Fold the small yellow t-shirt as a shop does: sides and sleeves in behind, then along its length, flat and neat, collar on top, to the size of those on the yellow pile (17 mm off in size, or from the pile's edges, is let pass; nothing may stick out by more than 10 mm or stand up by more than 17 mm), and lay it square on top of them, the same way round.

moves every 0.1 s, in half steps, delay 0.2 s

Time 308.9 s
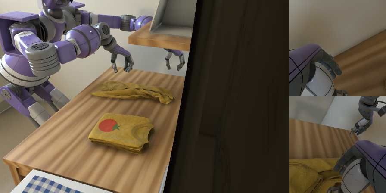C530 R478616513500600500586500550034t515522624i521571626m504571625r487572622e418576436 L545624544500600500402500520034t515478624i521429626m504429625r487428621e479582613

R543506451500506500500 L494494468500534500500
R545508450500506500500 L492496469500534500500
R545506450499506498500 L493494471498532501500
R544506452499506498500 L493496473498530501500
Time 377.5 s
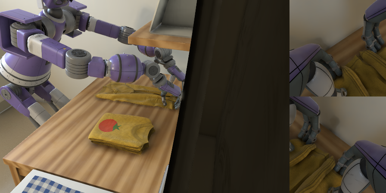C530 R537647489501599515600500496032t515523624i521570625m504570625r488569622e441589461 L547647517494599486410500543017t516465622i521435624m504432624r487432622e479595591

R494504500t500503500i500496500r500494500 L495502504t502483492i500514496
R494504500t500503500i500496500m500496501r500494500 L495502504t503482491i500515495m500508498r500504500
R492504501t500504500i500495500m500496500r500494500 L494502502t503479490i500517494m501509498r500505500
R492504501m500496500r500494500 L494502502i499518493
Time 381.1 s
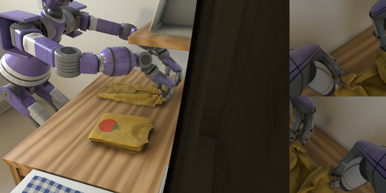C530 R529636490503599515600498496000t516537625i521552626m507551626r488547621e435583452 L540636520496599485410503543000t511454621i521444625m503441626r487448622e480592601

Li498521490m501515493
R500500500499500498500 Li495519491r500501500
Li498521490
Lt509473485
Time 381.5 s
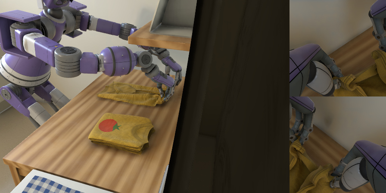C530 R529636490503599515600497496000t516537625i521552626m507551626r488547621e435583452 L540636520497599485410503543000t510453621i521444625m502441626r487449622e479593602

hold
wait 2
R498496501 L498494501r500501500
R494488500501502497500 L496488501
R492480501 L492480502497502497500e501486516
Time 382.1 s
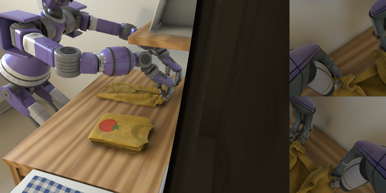C530 R529636490504599515600497496000t516537625i521552626m507551626r488547621e435583451 L540636520497599485410503543000t510453621i521444625m503440627r487449622e480592602

R489474504499502496500 L487474504e500486521
R487468504498502494500 L485470505496502495500
R484468503500502494500 L483468505498502494500
R484472503501502496500 L482470504498502494500
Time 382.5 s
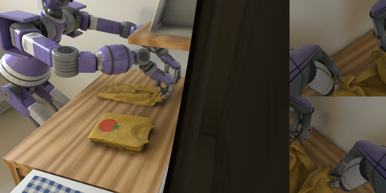C530 R527631490507599514600494494000t516537625i521552626m507551626r488547621e432581448 L538632521498599484410506544000t510453621i521444625m503440627r487450622e479590606

R484474503501500496500 L483474505499502496500
R485476505500500494500 L483478505497502497500
R483480505 L481480506497500497500
R478482505499500496500 L477482507499500496500
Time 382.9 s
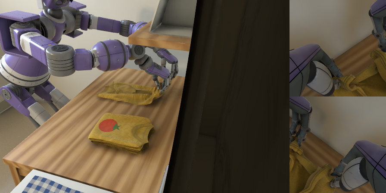C530 R524625491511598514599490494000t516538625i521552626m507551626r488547621e429580445 L534625522502598482411510545000t510453621i521444625m503440627r487450622e479589610

R478482505498500494500e485490486 L475482506498500494500
R478484505500500494500e482490485 L475482506496500495500
R478484505501500496500 L475484506497500497500
R480486504501500496500 L479486507499500496500
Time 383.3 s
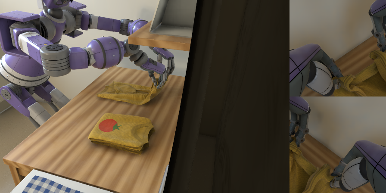C530 R520621492515598514599486493000t516538625i521552626m507551626r488547621e426578442 L529621523506598480412515544000t510453621i521444625m503440627r487450622e478588614

R483488505 L480488504
R486494502499500498500 L486492502499500498500
R492496501 L492494502
R496498501 L496498501
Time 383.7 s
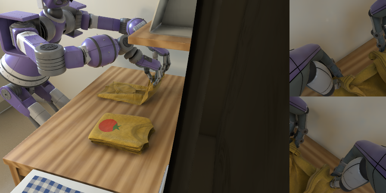C530 R515618493518597514598483493000t516538625i521552626m507551626r488547621e423577440 L525618524509597479412517544000t510453621i521444625m503440627r487450622e477588617

hold
hold
hold
B496500500
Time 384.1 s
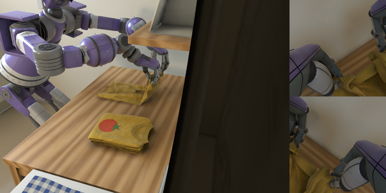C530 R515618493518597514598482493000t516538625i521552626m507551626r488547621e423577440 L524618524509597479412518544000t510453621i521444625m503440627r487450622e477588617

B484500500
B469500500
B455500500
B448500500
B449500500
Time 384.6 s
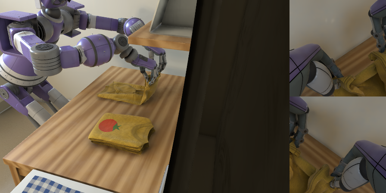C530 R507618495518597514598483493000t516538625i521552626m507551626r488547621e412577443 L516618527509597479412517544000t510453621i521444625m503440627r487450622e466588621

B455500500
B467500500
B484500500
hold
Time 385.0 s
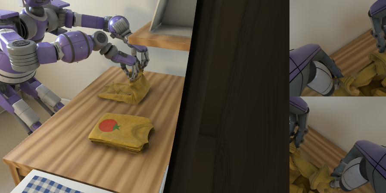C530 R486617502519597514598482493000t516538625i521552626m507551626r488547621e393577449 L495617533509597479412518544000t510453621i521444625m503440627r487450622e447588626

hold
hold
hold
hold
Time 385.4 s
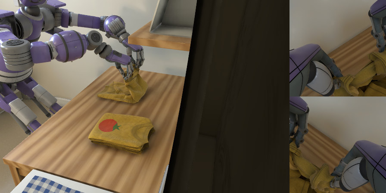C530 R484618502518597514598483493000t516538625i521552626m507551626r488547621e393577449 L494618533509597479412517544000t510453621i521444625m503440627r487450622e447588627

hold
R498502501 L498504501
R492504502499500498500 L492506501499500498500
R486510502500500494500 L484508503498500494500
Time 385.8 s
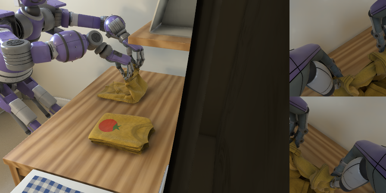C530 R484618503518597514598483493000t516538625i521552626m507551626r488547621e392577449 L494618533509597479412518544000t510453621i521444625m503440627r487450622e446588627

R482514502499500492500 L480512504496500495500
R476516504499500492500 L475518506496500493500
R472518505499500492500 L473518507495500491500
R474520504499500492500 L472520505495500491500
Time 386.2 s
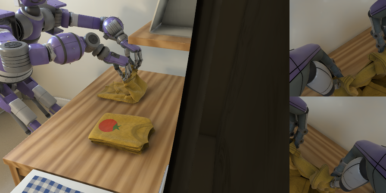C530 R481620503523596513597478493000t516538625i521552626m507551626r488547621e389580447 L490620534512597477413522544000t510453621i521444625m503440627r487450622e445591630

R474522504499500490500 L472522505496500493500
R477522505499498490500 L476522504496500493500
R480522502499498492500 L478522505496500493500
R484522501500500494500 L482522504498500492500
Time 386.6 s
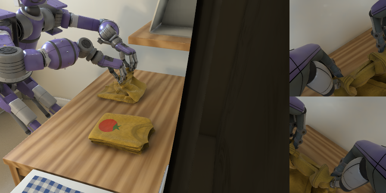C530 R475624504529595513596471493000t516538625i521553626m507551626r488547621e384585444 L484624535519595474414529543000t510453621i521444625m503440627r487450622e442595633

R486522502500500494500 L484520503498500494500
R486524502499500492500 L484524503496500495500
R484526503499500492500e486516496 L484526501496500493500
R486526502500500494500 L484528503498500492500e490516507
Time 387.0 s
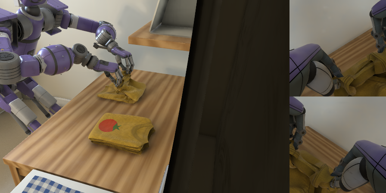C530 R472629504535593513594466494000t516538625i521553626m507551626r488547621e381589443 L480629536523593472416534542000t510453621i521444625m503440627r487450622e439600636

R487528500500500494500 L484528503498500494500
R487528500500500494500 L488526502496500495500
R488526502498500494500 L488526502496502495500
R490520503498500494500 L490522501498500494500
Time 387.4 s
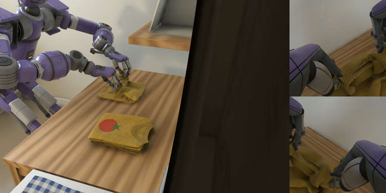C530 R469635505540591513592461494000t516538625i521553626m507551626r488547621e378593443 L477635536528591469418539541000t510453621i521444625m503440627r487450622e437604637

R492518502500500494500 L490518501499500496500
R494514500 L494512500497500497500
R497508499 L496510501
hold
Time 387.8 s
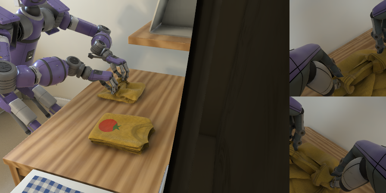C530 R467639505543589512590457494000t516538625i521553626m507551626r488547621e375597443 L475639536531589468419543541000t510453621i521444625m503440627r487450622e435607638

hold
R500500500
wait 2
R500502500 L502502499
R497504499 L502504499503500501500
R497508499499500503500 L500506500
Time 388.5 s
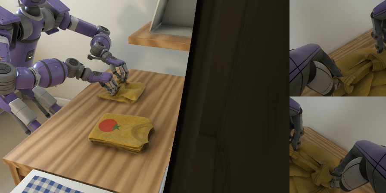C530 R467640505543589512590457494000t516538625i521553626m507551626r488547621e375597443 L475640536532589467420544540000t510453621i521444625m503440627r487450622e434608638

R497508499499500504500 L500508500501500504500
R499506498 L500508500
R499506498501500502500 L500506500501500502500
hold
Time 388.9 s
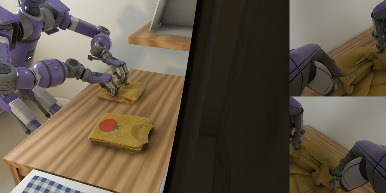C530 R467641505542590512591459494000t516538625i521553626m507551626r488547621e375598443 L475641536530590468419541541000t510453621i521444625m503440627r487450622e435608638

hold
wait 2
R498500501
Rt503535482i497479490m498489493r500503500 L500500500t508479489i499517492m502513493r500498500
R498500501t501516493i499495497m498500497r500508500 L498500501501500502500t506496498i499505497m502504496r500492500
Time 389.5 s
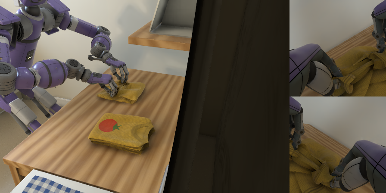C530 R466642505541590512591459494000t516538625i521553626m507551626r488547621e375598443 L475642536529590468419541541000t510453621i521444625m503440627r487450622e435608638

R498498501501500502500t499496499i499507499m498512500r500513500 Lt505514503i499493500m501497498r500490500
R498498501t499490500i499513500m500513500r500516501 L498498501t504519503i498490500m501495498r500486500
R498498501501500502500t499487500i499513499m500514500r500511500 L496496501501500502500t504520504i499490501m500494500r500491499
R498498501m500507500r500507500 Lt501512502m500496501r500494500
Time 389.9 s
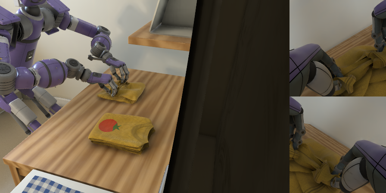C530 R466642505541591512591460494009t515536624i521559626m504560625r488559622e375597443 L475642537529590469418540541009t515463623i521439625m504438625r487440622e435608638

R498496501499500503500t500497499i500502499m500503500 L499496498503500501500t500503500i500499500m500499500r500498500
R500492500499500503500i500499500m500499500 L500494500503500501500
R500488500501500504500t500501500i500498500m500499500 L500488500501500504500
R500484500502500506500t500501500i500501500r500498500 L502482499502500506500t500499500
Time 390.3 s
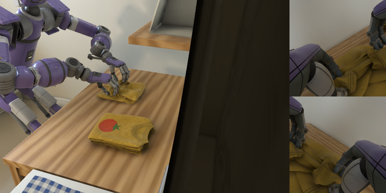C530 R466641505539591512592461494024t515528624i521567625m504566625r487566622e376596443 L474641537528591470418539542023t515473624i521434625m504434625r487434622e435607638

R501478497500500506500t500506499i500499499r500496500 L502478499504500505500e512478498
R501474497500500506500t501510498i500496499m500498499 L503476501504500505500r500501500
R502472499501500508500t500499500i500499500m500499500r500502500 L503474501504500507500t500495499i500503499m500501499r500505500
R502476499501500508500t500499501r500498500e510472497 L503474501502500508500t500491498i500505499m500503499
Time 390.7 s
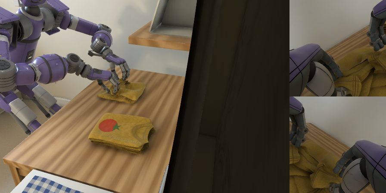C530 R466636505535593513594465494018t515532623i521565625m504565625r487563622e377593442 L474636537524593472416535542022t515472624i521435625m504435625r487434622e437603637

R503476497501500508500t500494502m500501501r500503500 L504476501502500508500t500501500i500500501m500500501r500498500
R506480494501500510500t500497501m500501500 L509480501505500509500i500498501m500499501r500496500
R510482493500500513500 L513480500506500511500
R516482491500500515500 L519482500506500513500t500502501
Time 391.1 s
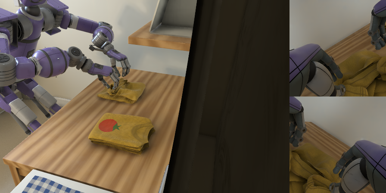C530 R466631504529595513596472494021t515529625i521565625m504565625r487564622e379587442 L475631537518595474414528543019t515470624i521436625m504435625r487435622e440599636

R522480489501500516500 L525482500509500514500
R523482486501500516500 L527484500509500516500
R521486487501500516500 L525486500507500515500
R518488490502500512500 L521488500506500511500
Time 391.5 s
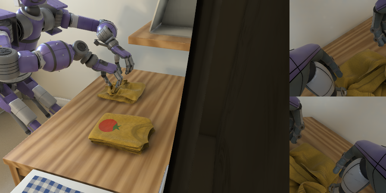C530 R470628502517598514598484493022t515528625i521565625m504566625r487566622e383582443 L480628537508598480412516544022t515472624i521435625m504435625r487434622e443594633

R513492494500500506500 L513492500
R505496496 L506496500501500502500
R500498500501500502500
R500500500
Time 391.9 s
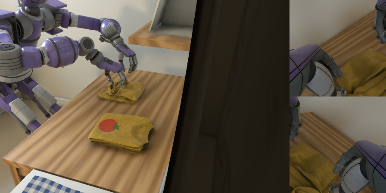C530 R472626500511598514599490494022t515528625i521565625m504566625r487566622e385580445 L483626538502598482411510545022t515472624i521435625m504435625r487434622e444592631

L500500500
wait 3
R501502497
hold
hold
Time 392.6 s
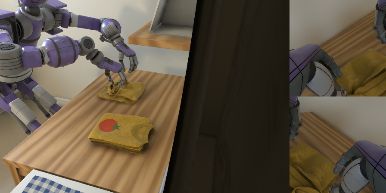C530 R472626500510598514599490493022t515528625i521565625m504566625r487566622e386580445 L483626538502598482411510545022t515472624i521435625m504435625r487434622e444592631

hold
R503502501501502502500t500506500i500496500m500495500r500495500 L502502499501498504500t500494500i500505500m500505500r500506500
R505506503501504504500i500491500 L505506496502498506500e505492490
R510512505503506510500t500506500i500496500r500495500 L508512491503496510500i500506500m500505500r500506500
R513516508504508513500t500505500i500496500m500495500r500495500 L511516488502494514500t500495500i500505500m500505500r500504500
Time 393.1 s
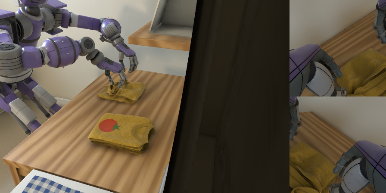C530 R473626500510598515599491492018t515531625i521564625m504563625r487563622e386580445 L483626537501598483411508544017t515469625i521437626m504437625r487437622e444591630

R516518510505508515500t500504499m500499500 L513518487503492516500t500492498i500505499m500502499
R518520509505510517500t501512496i500493498m500497499e530496522 L513518487503492516500t500499500i500502500m500502500
R517524507507510517500t500501499i500499500m500499500 L512522486503492516500t500495498i500504499m500502499
R515524508507508515500t500507498i500497499m500497499 L513522487503494516500t501490497i500507498m500504499
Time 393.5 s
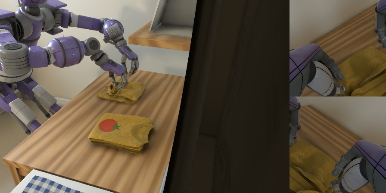C530 R475630502500598518599502487007t515537624i521558625m504559625r487558622e392580449 L485630535491598484408498540004t515462624i521444625m504442625r487442622e446592624

R513524506504506513500t499495502i500502501m500499501 L510524491504494513500t500501500i500499500m500501500
R510520505503506510500t500501500i500499500m500499500 L506520494504496511500t499504502
R505522503502504508500t501506498i500495499m500498499 L503522495502498508500
R503522501502500506500t500497501i500500501m501500500 L501520497502500506500t500503501
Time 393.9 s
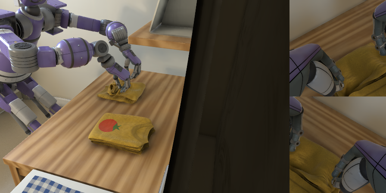C530 R478635503491597522597513481001t515541623i521556625m504557625r487557622e397581454 L487635533481597486407487535000t515459623i521445625m504444624r487442622e447593619

R503522501500500506500i500502501m500500501 L499522498502500506500
R503522501499500504500m500501501 L499524498501500504500
R501522502501500504500t500497501 L500524500501500504500
R500522500501500504500 L500522500501500504500
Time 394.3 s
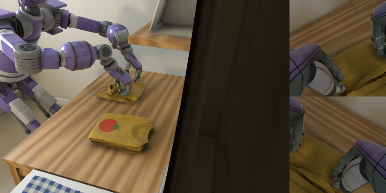C530 R479640504486596523596519480003t515539624i521556625m504557625r487557622e399584455 L487639532476596488408482535005t515463624i521443625m504444625r487442622e447595617

R501520502 L502520499
R501518502501500502500 L502518499501500502500
R500512500501500502500 L500514500
R500510500501500502500 L499510498501500502500
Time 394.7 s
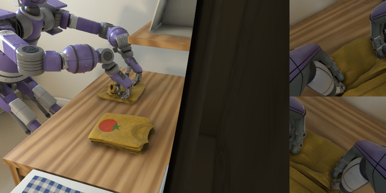C530 R479644504484596524596521481005t515537625i521556625m504557625r487557622e399586456 L487644532474596488408480535005t515463624i521443625m504444625r487442622e447596616

Lm500499501
L498504501r500501499
Rm500501500
hold
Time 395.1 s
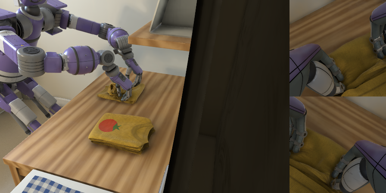C530 R479645504483596524596522481005t515537625i521556625m504556625r487557622e400586457 L487645532473596488409479535004t515463624i521443625m504444625r487443621e447597616

Lm500498501
Ri500502500m500501501
Lr500499501
hold
Ri500502501
Lm499497501
Ri500502501
hold
Rt500497500i500505501m500504501r500503500 Lt500503500i501497501m500494501r500497500
R500504500500500506500t500492500i500512501m500510500r500508500 L498504501503500503500t500509500i501490501m500488501r501490500
R500506500501500510500t500487500i500519500m500518500r500509500 L498504501504500505500t500514500i501482500m501480501r501484499
R498504501t500480500i500526499m500524499r500513500 L496504501t500518500i500476499m501476500r501478499
